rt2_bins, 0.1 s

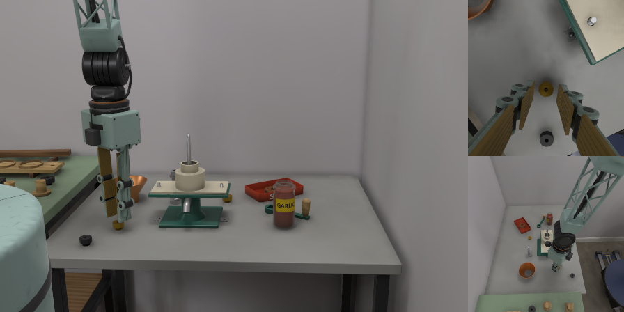R 521 -521 52, 0 0 -100, -99 -12 0, 39. Base. Camera -550 45 512, 72 -64 -27, -66 -75 -1

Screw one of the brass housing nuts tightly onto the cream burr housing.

0 128 128 124 128 128 128 198 128 128 128
